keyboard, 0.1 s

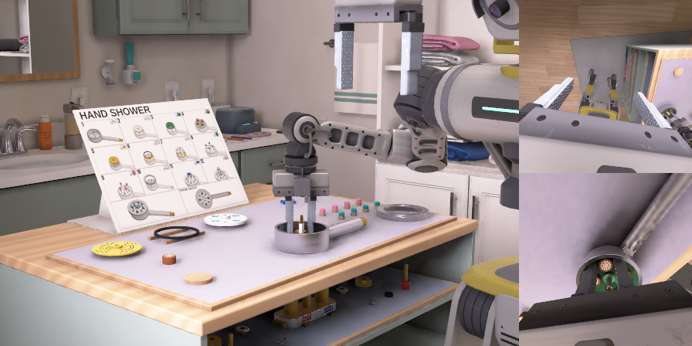R 83 402 1591, 0 100 0, 100 0 6, 30. L 144 65 999, 0 100 0, -54 0 84, 110. Base. Camera 442, 0 18 98, 100 0 0

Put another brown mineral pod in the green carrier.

R> r6 z9
